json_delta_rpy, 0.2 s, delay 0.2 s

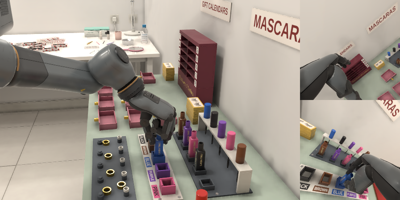R 544 -281 67, 2 0 -100, 96 -28 2, 6, tips 16 30 123, 25 59 125, 6 45 63, -14 43 56. L 543 113 392, 0 0 -100, -100 0 0, 96, tips 17 13 122, 29 -106 123, 6 -107 125, -18 -107 121. Base. Camera 442 -925 448, 11 91 -39, 99 -12 0

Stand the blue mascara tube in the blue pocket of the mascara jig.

{"right": {"grip": 0.00}}
